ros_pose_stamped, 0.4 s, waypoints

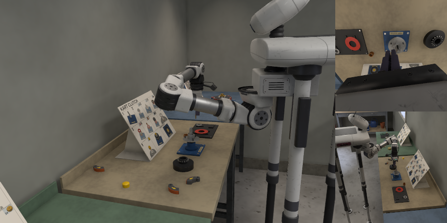R 480 -248 197, 0 -1 -100, -2 100 -1, 4. Base. Camera 412 1125 584, 15 -95 -26, -99 -15 -4
pose: {position: {x: 0.4799, y: -0.2485, z: 0.1966}, orientation: {x: 0.010, y: -1.000, z: 0.004, w: 0.002}}
gripper: {position: 0.0036}
base: {forward: 0.0000, left: 0.0000, turn_left: 0.000}

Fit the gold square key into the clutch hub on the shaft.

pose: {position: {x: 0.4867, y: -0.2251, z: 0.1411}, orientation: {x: 0.015, y: -1.000, z: 0.001, w: 0.004}}
gripper: {position: 0.0004}
